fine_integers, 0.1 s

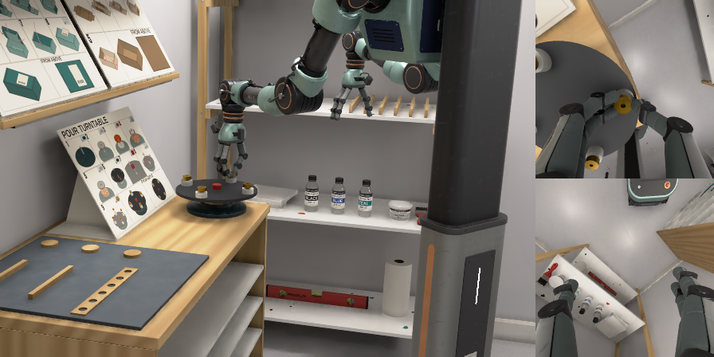R 592 -261 228, 0 0 -100, 0 100 0, 126, tips 0 -75 146, 12 74 147, -12 74 147. L 574 212 92, 2 1 -100, 20 -98 -1, 15, tips 0 16 145, 12 -15 146, -12 -16 146. Base. Camera -1156 1301 595, 79 -56 -25, -57 -82 3
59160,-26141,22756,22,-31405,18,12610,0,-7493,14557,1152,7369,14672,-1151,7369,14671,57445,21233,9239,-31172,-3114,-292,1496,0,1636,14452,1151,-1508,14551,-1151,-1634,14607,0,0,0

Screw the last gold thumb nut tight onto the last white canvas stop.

59196,-26196,22723,20,-31398,2,12610,0,-7487,14560,1151,7360,14675,-1152,7360,14675,60916,25955,9202,-31218,-3114,-381,23,0,-619,13372,1151,528,13662,-1152,23,13924,-7,6,-4
